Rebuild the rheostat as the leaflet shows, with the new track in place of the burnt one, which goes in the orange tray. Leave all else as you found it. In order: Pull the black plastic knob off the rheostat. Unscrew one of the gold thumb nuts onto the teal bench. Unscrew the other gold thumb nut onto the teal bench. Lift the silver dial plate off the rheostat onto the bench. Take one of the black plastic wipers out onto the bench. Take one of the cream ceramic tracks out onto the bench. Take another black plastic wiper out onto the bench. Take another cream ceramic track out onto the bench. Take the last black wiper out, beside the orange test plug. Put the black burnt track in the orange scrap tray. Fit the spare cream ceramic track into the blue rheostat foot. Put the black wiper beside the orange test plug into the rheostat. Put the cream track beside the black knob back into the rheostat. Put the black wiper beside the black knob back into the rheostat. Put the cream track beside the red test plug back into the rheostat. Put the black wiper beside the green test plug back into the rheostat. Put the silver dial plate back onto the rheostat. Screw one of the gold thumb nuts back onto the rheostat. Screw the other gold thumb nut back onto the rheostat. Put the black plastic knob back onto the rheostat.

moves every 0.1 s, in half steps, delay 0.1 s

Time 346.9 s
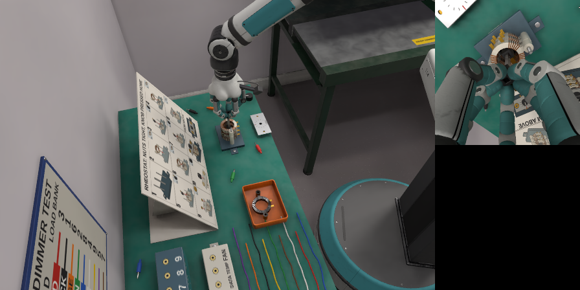C552 R496692429500600500402500479014t500485646i513496646m509512647r491512647l486496647e579571415

R500502500500502503500
R499506498499504506500
R500506500
R501506502
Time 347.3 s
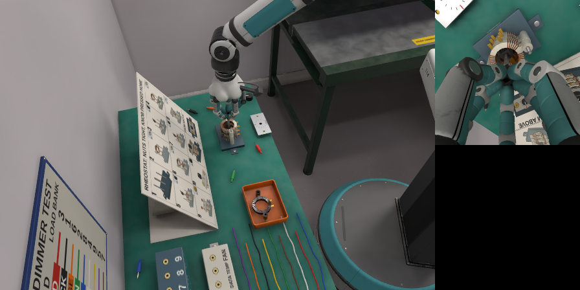C552 R496693429498600500402498481014t500485646i513496646m509512647r491512647l486496647e579571414

R501506502
R503506500
R503504500
R503502500
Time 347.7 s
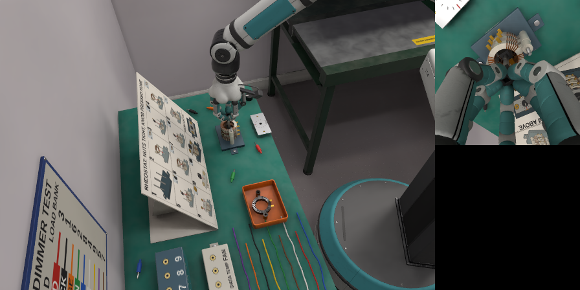C552 R495695429497600500402497481014t500485646i513496646m509512647r491512647l486496647e579572415

hold
R504500502
hold
hold
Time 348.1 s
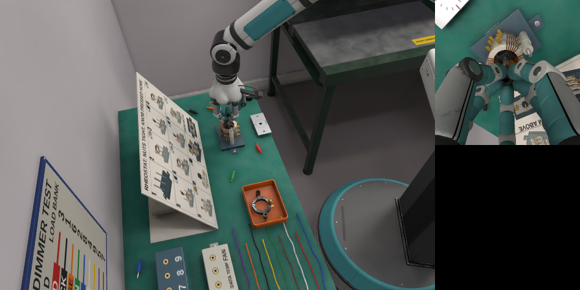C552 R496695429497600500402497481014t500485646i513496646m509512647r491512647l486496647e579572415

R501512502
R501526502
R503532500
R503530500
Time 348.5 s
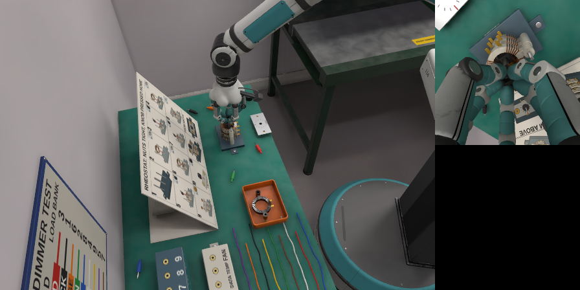C552 R495698429497600500402498481014t500485646i513496646m509512647r491512647l486496647e578574415

R503524500
R503518500
hold
R503502500
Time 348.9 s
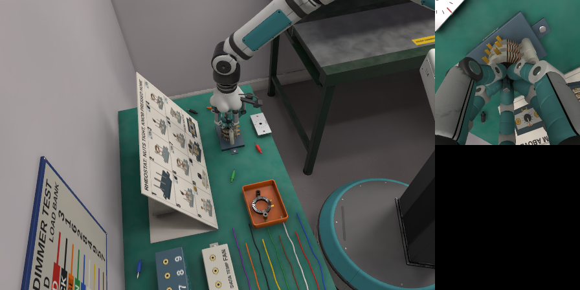C552 R495704429497600500402497481014t500485646i513495646m509511647r491512647l486496647e576577415

hold
hold
Rt500504498i494502497m496495497r504495497l507502497
Rt500499500i499500500m500499500r500499500l501500500
Ri501500500m500501500r500501500l499500500
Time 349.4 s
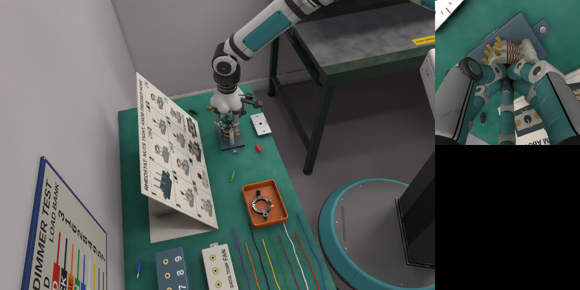C552 R496704429497600500402497481014t500484646i513495647m509512647r491512647l486496647e576577415

Rm500501500r500501500
Rt500500499i501500499m500501499r500501499l499500499
Rt500499499i501500499m501501499r499501499l499499499
Rt500495500i505498500m503504500r497504500l495498500
R501498502t500492501i509497500m505507500r496506500l493497500
Rt500492501i507498500m505508500l495498500
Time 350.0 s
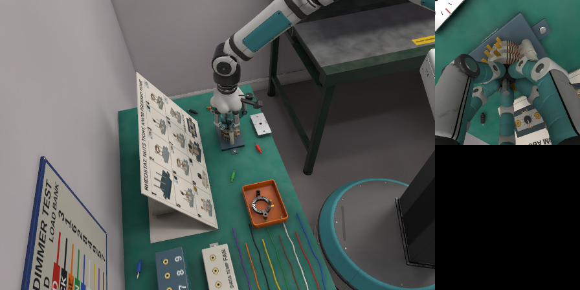C552 R496704429497600500402497481020t500482645i517494646m511514646r488515646l482494647e576577415

Rt500492501m505507500r497505500
R501490502t500495501i503500501m501502500r498504500l498499500
R501472502t500498501r500502500
R512452506t500502499i499501499m498498499r502498499l502501499
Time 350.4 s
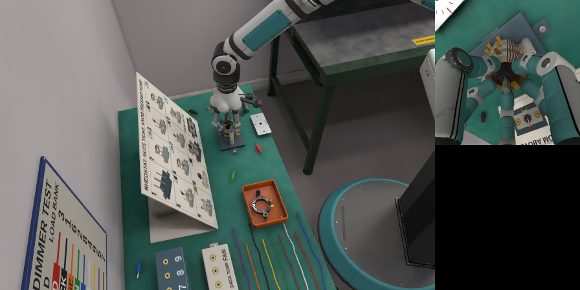C552 R495702429497600500402497481036t500473647i522492647m515520646r485520646l478493646e577576415

R530440512t500506498i493503497m496494497r505493497l508503497
R552450522t500509496i489504494m494491495r507489494l512504494
R574472530500500497500t500499501i502500501m501501501r499501501l498499501
R586498536i504499502r497504502l495498502
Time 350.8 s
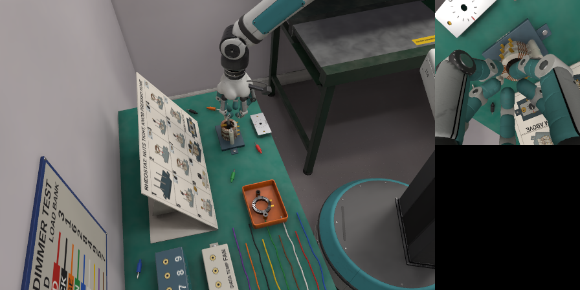C552 R504692432497600500402497481020t500480644i515495643m511514643r491513643l486496643e582567416

R584518537500498497500t500499500i501500501m501501501r499501501l498499501
R571538530t500500501i503499502m501502502r498502502l496499502
R548554521t500501500i499500500m499499500r501500500l500501500
R527556511t500503499i496501498m497496498r503497498l504501498
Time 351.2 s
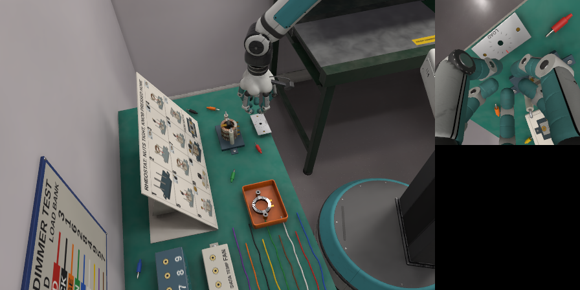C552 R520698438499600500402499480028t500477646i519494646m513518646r488517645l481494645e588561419

R514548504500498497500t500500501i502499501m500501501r499502501l498499501
R507530502m501502501
R503512500
hold
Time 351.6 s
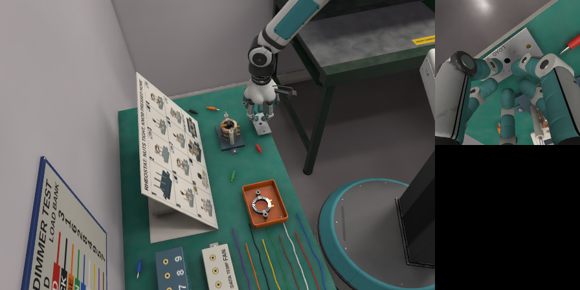C552 R522707439500600500402500479029t500477647i521493646m513518646r487518646l479493646e585566421

hold
Rl499500500
R501500502t500497499i503499500m502502500r498502500l496499500
R501506502t500494499i507498500m504505500r496505500l493498500
R503510500t500491500i510497500m506508500r494508500l491497500
R503510500t500489500i511496500m507509500r493509500l489497500
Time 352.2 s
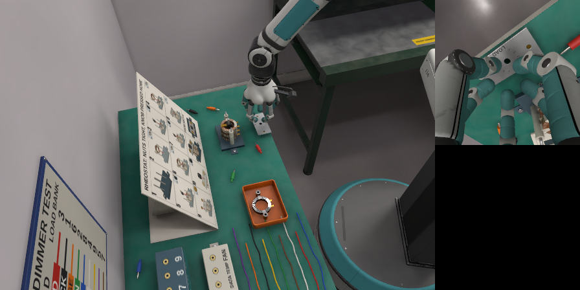C552 R522708439500600500402500479035t500474646i524492647m515520646r485520646l476492646e584566422

R503510500500498500500t500489500i511496500m507510500r493510500l489496500
R503510500t500489500i511496500m507510500r493510500l489496500
R502510499t500489500i512496500m507510500r493510500l489496500
R502510499t500489500i512496500m507510500r493510500l488496500
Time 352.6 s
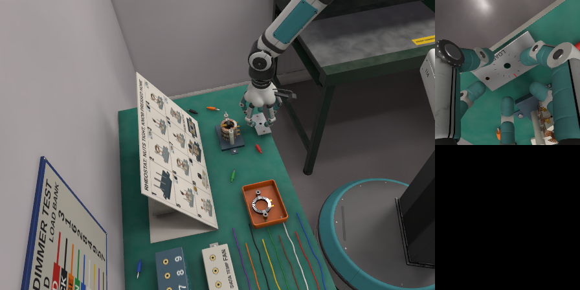C552 R523711439500600500402500478061t500461646i536488647m523531646r477531646l464488646e583568422

R503510500t500489500i512496500m507510500r493510500l488496500
R503510500500498500500t500489500i511497500m507509500r493509500l488496500
R503510500t500489500i511497500m507509500r493509500l489497500
R503510500t500490500i510497500m506508500r494508500l490497500
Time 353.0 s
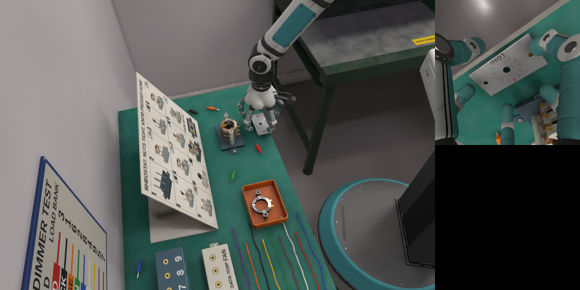C552 R523713439500600500403501478089t500447647i550484647m531543646r469543647l450484647e582570422

R503512500m504506500
R501514502
R501514502
R501512502r499501500
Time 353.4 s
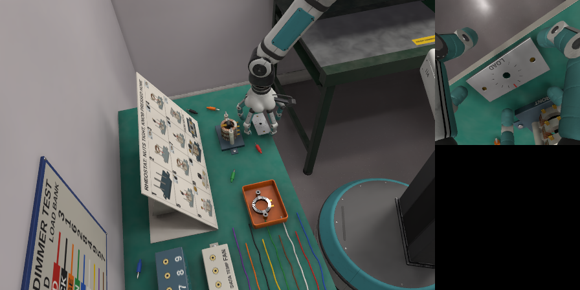C552 R523716439501600500403501477108t500438647i559481647m536550647r464550647l441481647e581572422

R503508500
hold
hold
hold
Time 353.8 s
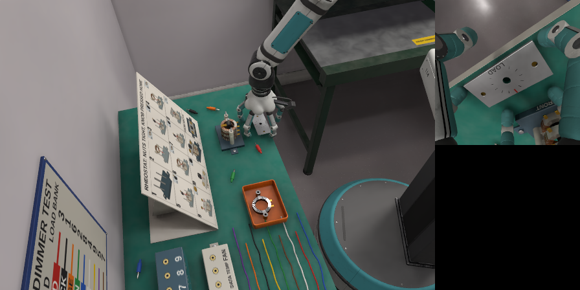C552 R523719439500600500403501477109t500437647i560481647m537551647r463551647l440481647e580573423

R500498500t500504500i497501500m498497500r502497500l503501500
Rt500507500i493502500m496494500r504494500l507502500
Rt500510500i490503500m494492500r506492500l510503500
Rt500511500i489503500m493491500r507491500l511504500
Rt500511500i501500500m493490500r507491500l499500500
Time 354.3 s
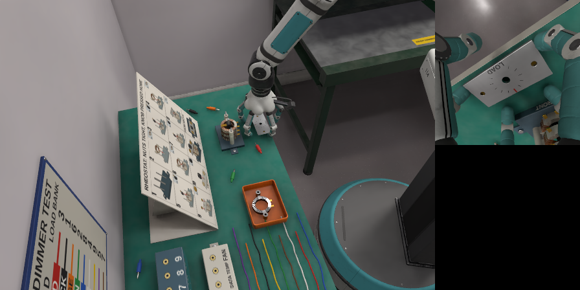C552 R523719439500600500403501477091t500447647i554483647m531543647r468543647l446483647e580573423

Rt500511500i501499500m493490500r507490500l499499500
Rt500511500m493490500r507490500
Rt500511500m493490500r507490500
Rt500511500m493490500r507490500
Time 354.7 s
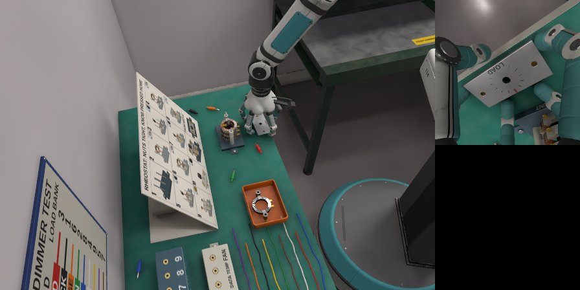C552 R522719439500600500403501477063t500461647i555482647m523532647r477532647l444482647e580573422

Rt500511500m493490500r507490500
Rt500511500m493490500r507490500
Rt500502499i496501500m499498499r502498499l504501500
Rt500505496i491503499m497494496r503494496l508503499
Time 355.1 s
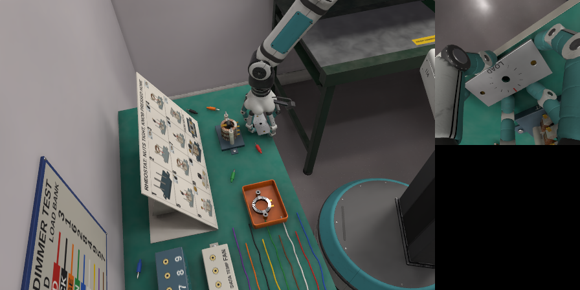C552 R522718439500600500403500477049t500467648i555482647m518527648r481527648l444482647e580573422

Rt500507496i488504499m496492495r504492495l511503499
Ri490503499r503492496l509503499
R501496502t500508497m498493497l509502499
R503484500
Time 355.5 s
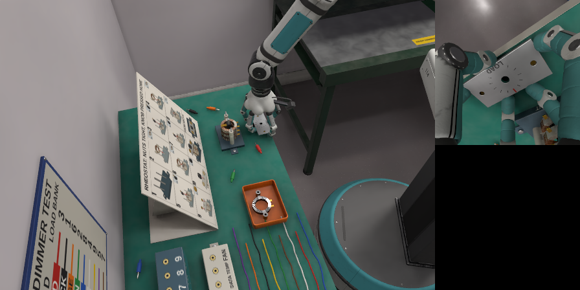C552 R523719439501600500403501477048t500466647i554483647m518526646r482526646l446483647e580573422

R503466500
R500442500
R494424499
R478418492
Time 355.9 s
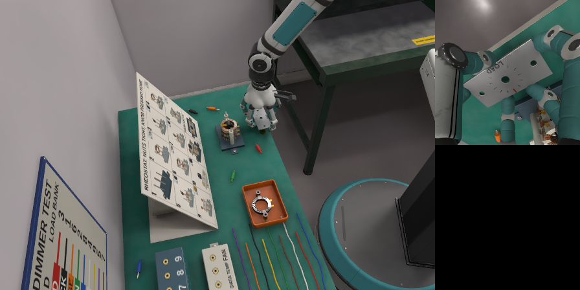C552 R522707439500600500403500477048t500467647i554483647m518526646r482526646l446483646e585566421

R458424483
R436444475500502500500t500507497m499492498r501493498
R422466471
R422486471
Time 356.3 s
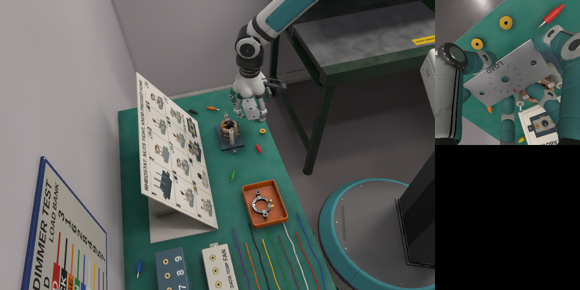C552 R511695435500600501402500478049t500466647i554483647m518526646r482526646l446483646e586564418

R432494473
R447498479498502501500
R463498486
R482498494
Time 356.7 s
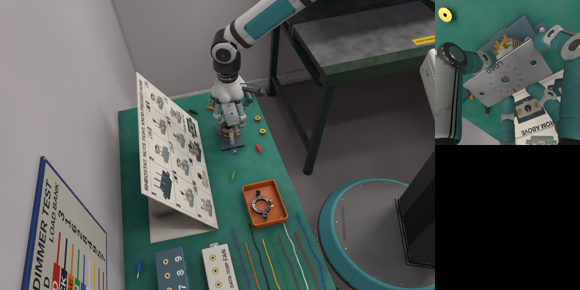C552 R497695429501600500402501479049t500466646i554483647m518526646r482526646l446483646e579572415

hold
hold
Ri490502499m500492498r500493498l509501499
R501500502
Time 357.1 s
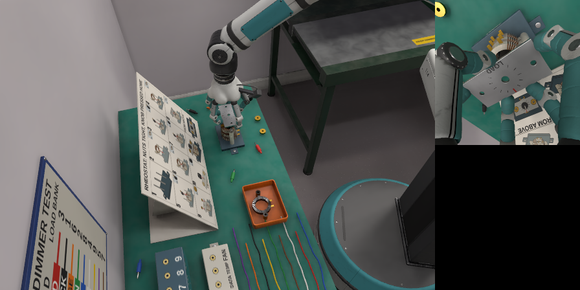C552 R495695429500600500402500479049t500466646i554483647m518526646r482526646l446482646e578574415

R500510500500500497500
R498520501499500493500
R500518500501500494500
R501510502
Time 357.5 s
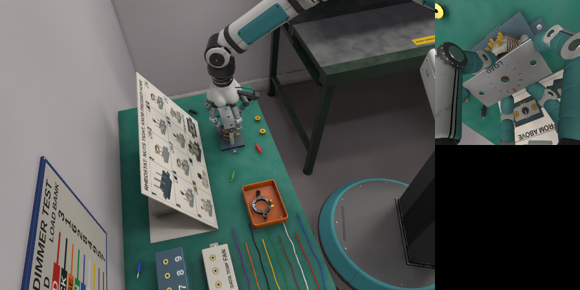C552 R495698429504600500402503479049t500466646i554482647m519525646r481526646l446482646e576577415

R503504500500500500500
R504506502
R501508502
R501510502
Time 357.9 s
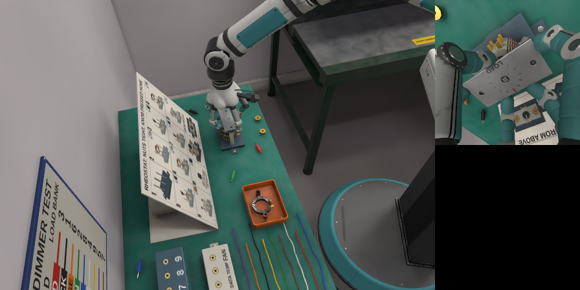C552 R495700429504600500402504479049t500466646i554482647m519525646r481526646l446482646e575578415

R501510502
R503510500
R503508500m500493498r500495499
R503508500
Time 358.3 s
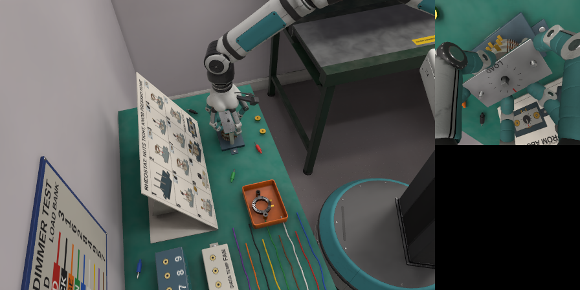C552 R495702429504600500402504479049t500466646i554482647m519525646r481526646l446482646e575580415

R501504502
hold
hold
Rt500506498i492501499m500495498r500496498l507501499
Rt500502500i497500500m500498500r500498500l502500500
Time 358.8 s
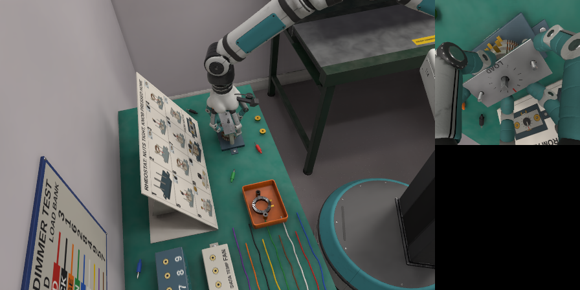C552 R495703429504600500402504479049t500466646i554482647m519525646r481526646l446482646e574581415

Rt500499500i501500500m500501500r500501500l499500500
Rr499501500
Rt500499500i501500500m501501500
Ri501500500r499501500l499500500
Rt500497500i503499500m503502500r498502500l497499500
